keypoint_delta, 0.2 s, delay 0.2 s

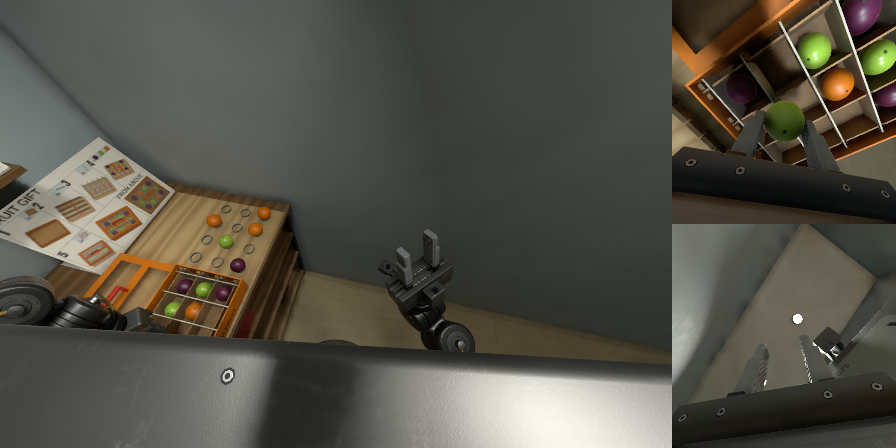R 122 300 158, -29 -94 19, -84 15 -51, 40. L -489 653 82, -1 100 0, 85 1 53, 47. Base. Camera 781, 0 83 56, 100 0 0

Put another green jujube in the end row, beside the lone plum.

R500500500 L506507451496499496506499502 B500500500
